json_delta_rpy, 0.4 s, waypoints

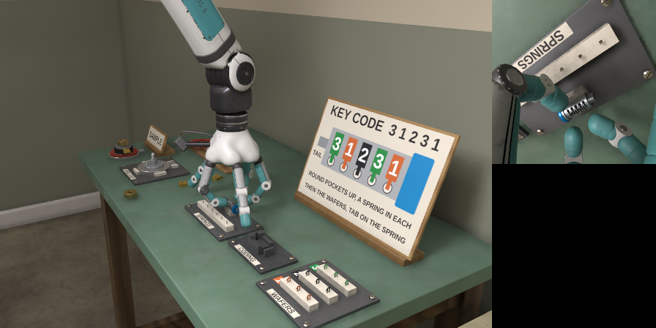R 657 18 28, -2 -5 -100, 99 -14 -2, 28, tips 0 -22 132, 113 -37 129, 13 17 133, -13 17 133, -113 -37 129. Base. Camera 173 -657 426, 57 74 -36, 80 -61 0

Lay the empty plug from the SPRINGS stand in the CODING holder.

{"arm": {"position": {"x": 0.0, "y": 0.0, "z": -8.0}, "rotation": {"roll": -0.2, "pitch": -0.2, "yaw": 0.1}, "thumb": {"thumb_x": 0.0, "thumb_y": 0.0, "thumb_z": 0.5}, "index": {"index_x": 0.0, "index_y": -0.1, "index_z": 0.2}, "middle": {"middle_x": 0.3, "middle_y": 0.0, "middle_z": 0.1}, "ring": {"ring_x": -0.3, "ring_y": 0.0, "ring_z": 0.1}, "little": {"little_x": 0.0, "little_y": -0.1, "little_z": 0.2}}, "base": {"forward": -0.6, "left": 0.2, "turn_left": 0.0}}
